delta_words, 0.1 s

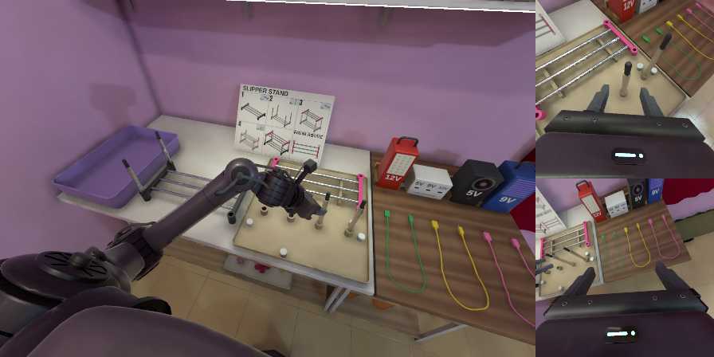R 468 320 86, 20 73 65, 89 15 -44, 110. L 139 506 393, 62 71 35, 49 0 -87, 56. Base. Head 26 45. Camera 664, 0 71 70, 100 0 0

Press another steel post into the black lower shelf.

R left 1 tipaway 0 L right 3 near 2 cw 1 B500500500
